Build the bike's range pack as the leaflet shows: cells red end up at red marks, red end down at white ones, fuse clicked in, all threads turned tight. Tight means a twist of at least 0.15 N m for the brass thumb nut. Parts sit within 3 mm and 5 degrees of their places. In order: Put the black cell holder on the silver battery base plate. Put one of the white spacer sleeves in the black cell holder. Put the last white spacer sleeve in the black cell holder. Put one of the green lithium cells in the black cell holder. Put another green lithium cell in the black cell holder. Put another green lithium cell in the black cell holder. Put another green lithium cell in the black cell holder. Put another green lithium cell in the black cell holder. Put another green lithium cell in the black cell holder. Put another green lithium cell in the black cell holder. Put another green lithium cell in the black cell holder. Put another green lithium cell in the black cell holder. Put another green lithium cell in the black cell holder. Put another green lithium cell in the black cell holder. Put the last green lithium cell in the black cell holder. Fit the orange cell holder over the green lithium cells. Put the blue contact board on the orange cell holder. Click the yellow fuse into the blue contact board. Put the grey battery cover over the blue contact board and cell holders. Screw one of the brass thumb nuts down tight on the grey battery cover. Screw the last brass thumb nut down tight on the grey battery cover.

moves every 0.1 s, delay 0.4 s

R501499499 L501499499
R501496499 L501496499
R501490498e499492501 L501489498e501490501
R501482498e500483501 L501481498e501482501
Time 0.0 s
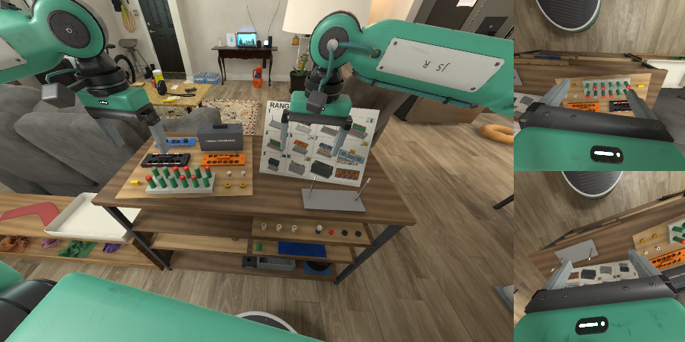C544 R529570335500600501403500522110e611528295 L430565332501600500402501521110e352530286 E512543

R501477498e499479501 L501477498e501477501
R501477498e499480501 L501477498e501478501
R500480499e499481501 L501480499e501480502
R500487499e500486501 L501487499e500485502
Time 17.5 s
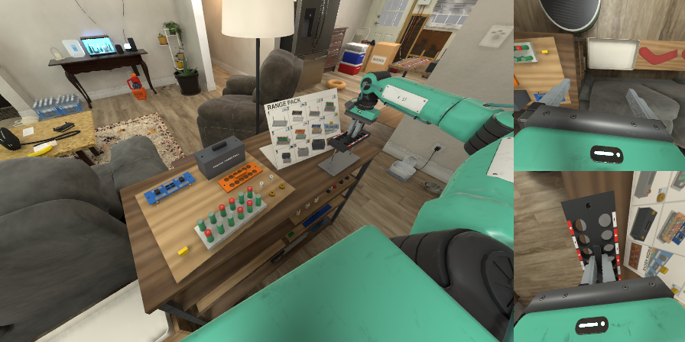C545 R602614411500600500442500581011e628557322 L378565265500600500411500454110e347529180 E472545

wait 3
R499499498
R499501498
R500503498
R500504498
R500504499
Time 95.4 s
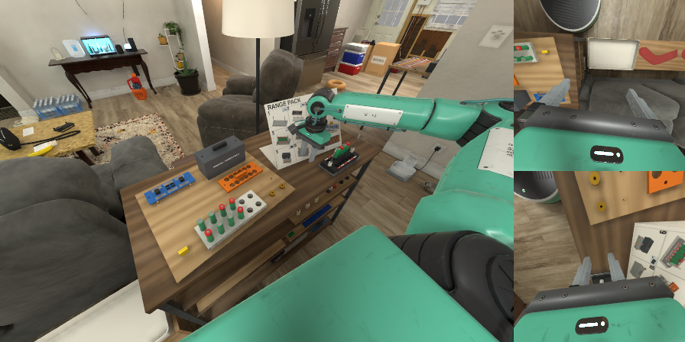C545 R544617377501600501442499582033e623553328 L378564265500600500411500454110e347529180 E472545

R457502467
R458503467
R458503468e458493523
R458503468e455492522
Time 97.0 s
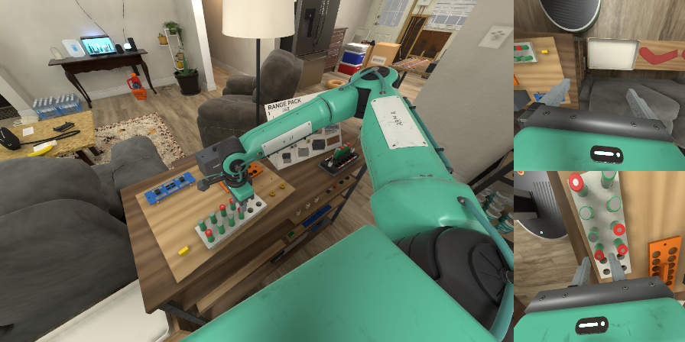C545 R483630332500600500442500582036e567547357 L378565265501600500411501454110e348529180 E472545

hold
hold
R503500500
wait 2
R501500499
hold
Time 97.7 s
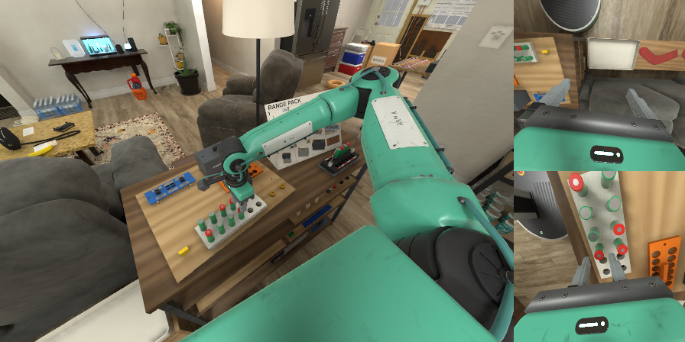C545 R483630332500600500442500582036e568547357 L378565265501600500411501454110e348529180 E472545

R501501499
R501507500
R501513500
R501516500
R501516499
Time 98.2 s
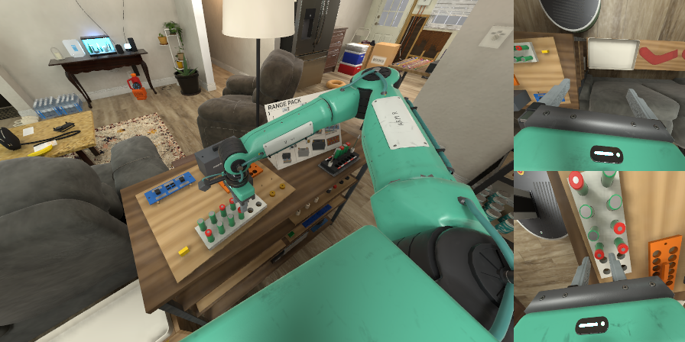C545 R483630332500600500442500582036e568547357 L378565265501600500411501454110e348529180 E472545

R501514499
R501512499
R502507500
R502502500
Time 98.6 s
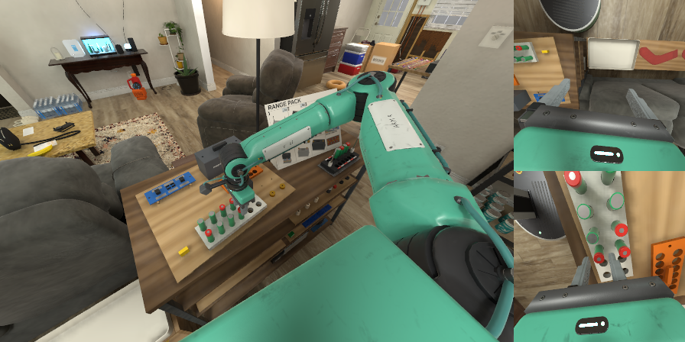C545 R483635333500600500442500581036e567550358 L378565265501600500411501454110e348529180 E472545

hold
R501499499500500500474
hold
hold
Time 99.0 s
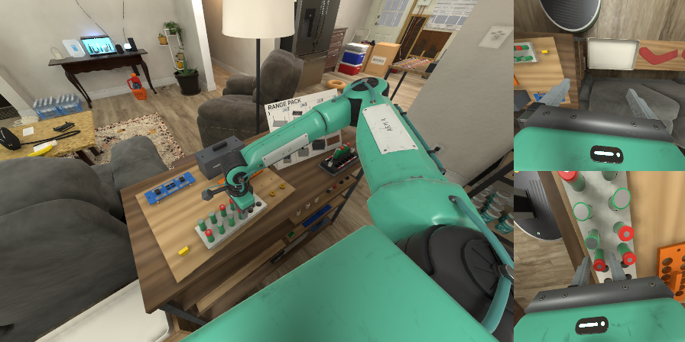C545 R483641332500600500442500581036e566553358 L378565265501600500411501454110e348529180 E472545

hold
hold
hold
R501488500
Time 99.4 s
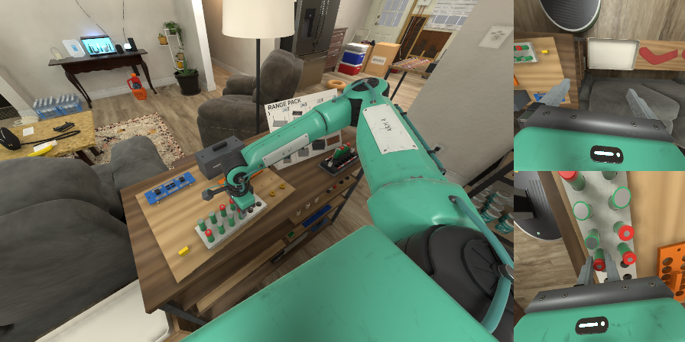C545 R484641332500600500442500582020e566553358 L378565265501600500411501454110e348529180 E472545

R501475500e502485497
R502469501e505480496
R507468503e512484495
R519471512e526489492
R531477521e540492488
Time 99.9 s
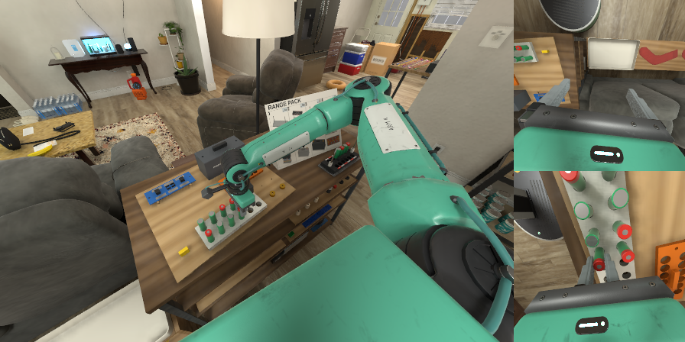C545 R484637333500600500442500582020e567552358 L378565265501600500411501454110e348529180 E472545

R538484527
R541488529
R543489530
R542490530
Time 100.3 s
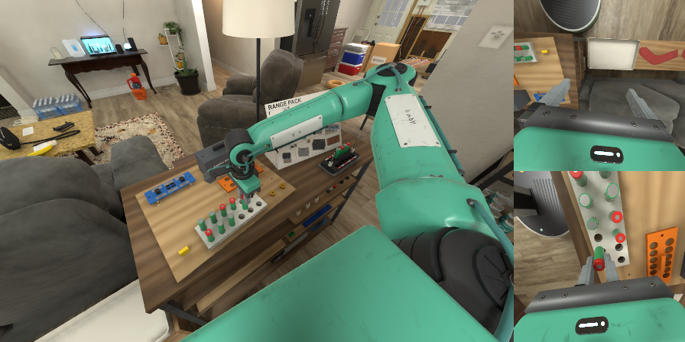C545 R489624336500600500442500581020e574545356 L378565265501600500411501454110e348529180 E472545

R542490530e537504479
R542490530
R541490530
R541490530
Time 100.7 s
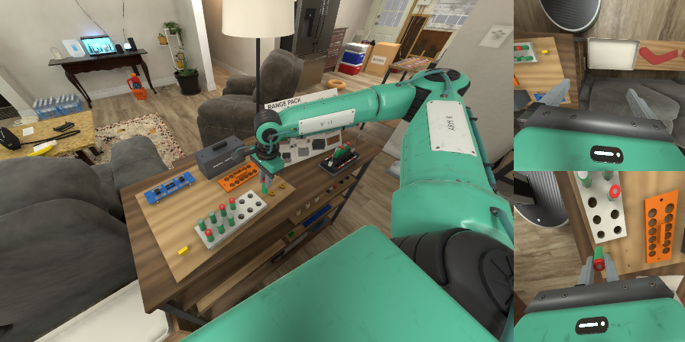C545 R507619349500600500442500582020e596545347 L378564265501600500411501454110e348529180 E472545

R542490530
R542490530501500500500
R541490530e518504483
R542490530
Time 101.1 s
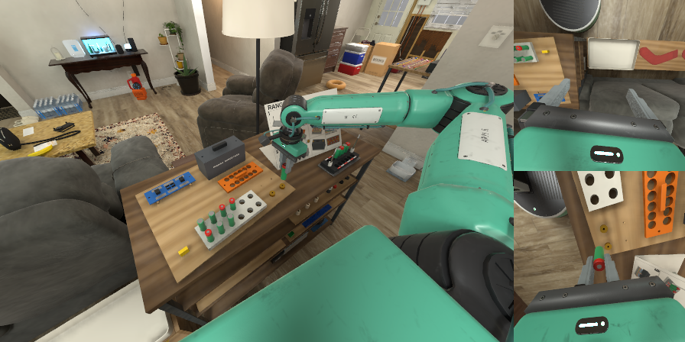C545 R525615363500600499442500582020e612549337 L378565265501600500411501454110e347529180 E472545

R541489530
R541490529
R541490530
R541490530
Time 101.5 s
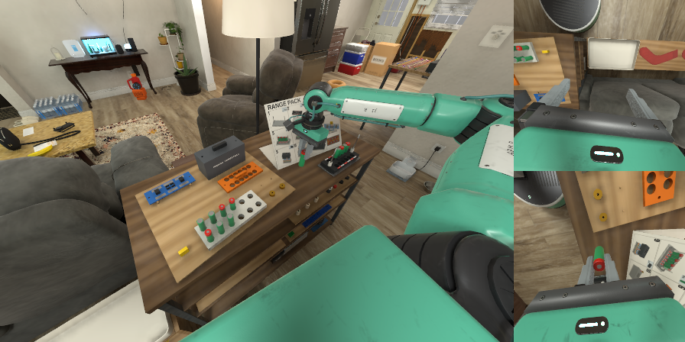C545 R544611376499600500442500582020e622552328 L378564265500600500411501454110e347529180 E472545

R541490530
R541490529e501497498
R541493529e498495502
R539500529
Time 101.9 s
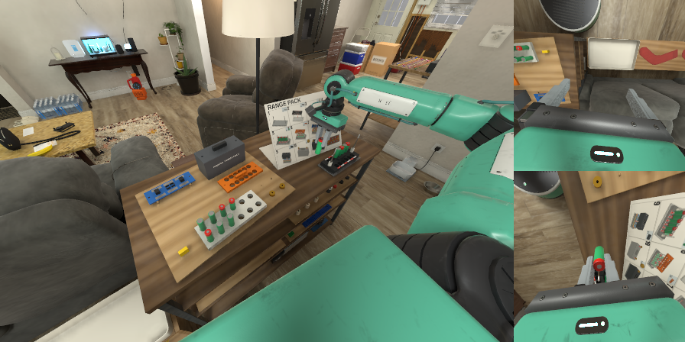C545 R560607388499600500442500582020e627555323 L378564265500600500411501454110e347529180 E472545

R533517524
R526531518
R516540511
R507542505
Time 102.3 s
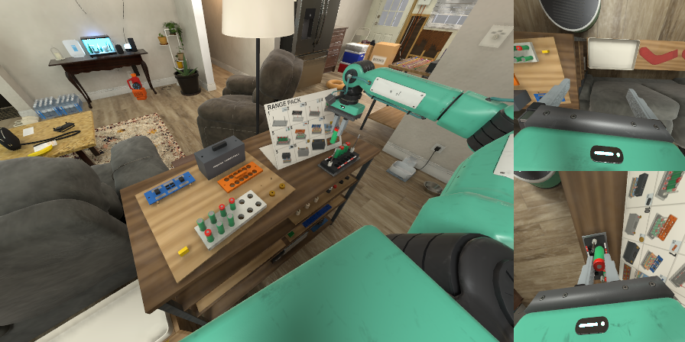C545 R581604402499600499442500582020e628555322 L378564265500600500411500454110e347529180 E472545

R502537501
R499529500
R499523499
R500519499
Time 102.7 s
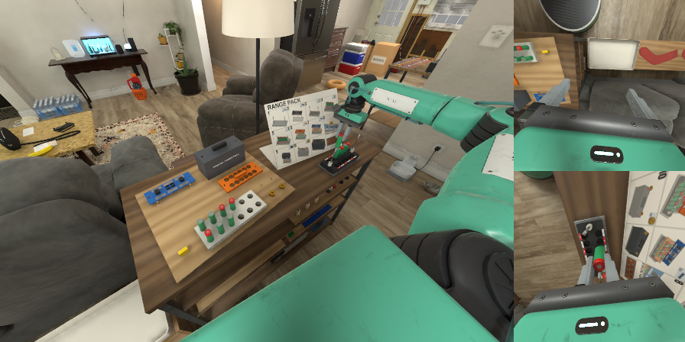C545 R591619409500600499442501582020e626556324 L378564265500600500411500454110e347529180 E472545

R500510499
hold
R499498498
hold
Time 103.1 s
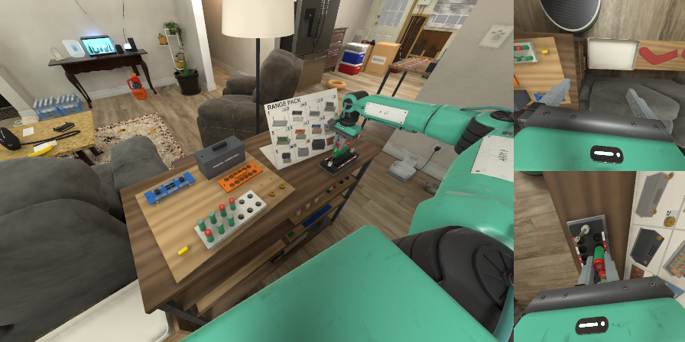C545 R591630410500600500442500581020e625559325 L378565265500600500411500454110e347529180 E472545

hold
hold
hold
R499498499
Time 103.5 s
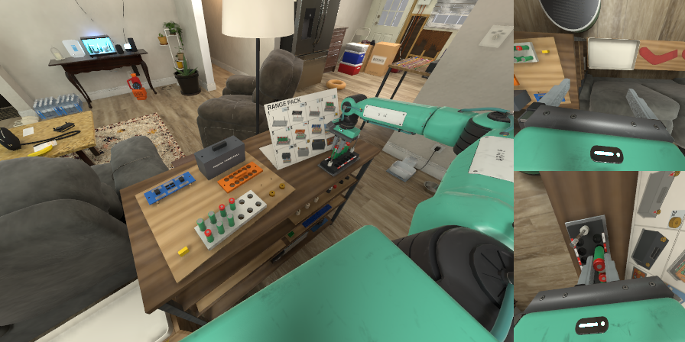C545 R591633410500600500442500581020e625559326 L378565265500600500411500454110e347529180 E472545

hold
R499498498
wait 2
R500500499
R500502499
R500504499500500501500
R500504499
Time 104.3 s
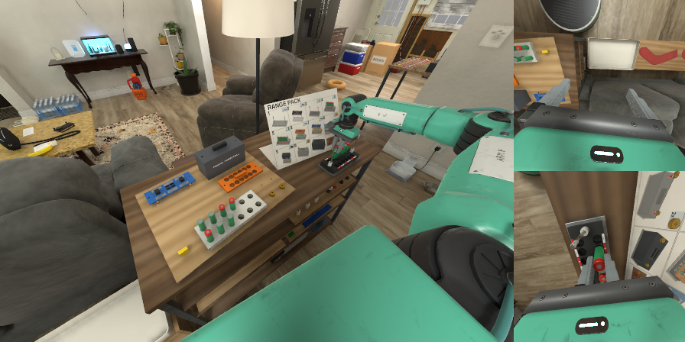C545 R591633410500600500442500582020e625559326 L378565265500600500411500454110e347529180 E472545

R500504499e497496502
R500504499e497496503
R499504499
R499504498
